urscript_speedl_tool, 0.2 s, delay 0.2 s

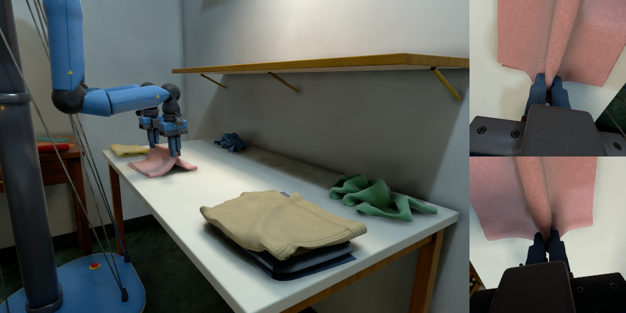R -224 272 1117, 4 100 3, 78 -4 62, 9. L -344 272 1270, 3 100 3, -78 4 -62, 11. Base. Camera 350, 0 25 97, 100 0 0

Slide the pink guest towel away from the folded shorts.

speedl(in_tool([0.002, 0.014, -0.108, -0.32, -0.02, 0.05]), a=5) # right
rq_move(242) # right
speedl(in_tool([-0.002, -0.020, -0.108, 0.30, 0.00, 0.06]), a=5) # left
rq_move(241) # left
set_base([0.000, 0.000, 0.00])
